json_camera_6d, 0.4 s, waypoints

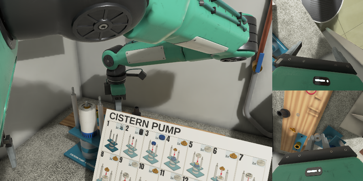R -68 74 860, 0 89 46, 20 45 -87, 26. L -387 204 602, -1 89 46, -93 16 -32, 110. Base. Camera 1402, 0 -89 -46
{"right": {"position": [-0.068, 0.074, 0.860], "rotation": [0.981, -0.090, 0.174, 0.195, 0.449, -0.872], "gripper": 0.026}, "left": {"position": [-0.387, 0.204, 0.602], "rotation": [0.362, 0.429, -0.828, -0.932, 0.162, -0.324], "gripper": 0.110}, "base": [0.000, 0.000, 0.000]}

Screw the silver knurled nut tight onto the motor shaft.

{"right": {"position": [-0.106, 0.036, 0.807], "rotation": [0.799, -0.271, 0.537, 0.601, 0.364, -0.711], "gripper": 0.000}, "left": {"position": [-0.388, 0.204, 0.602], "rotation": [0.362, 0.429, -0.827, -0.932, 0.163, -0.324], "gripper": 0.110}, "base": [0.000, 0.000, 0.000]}
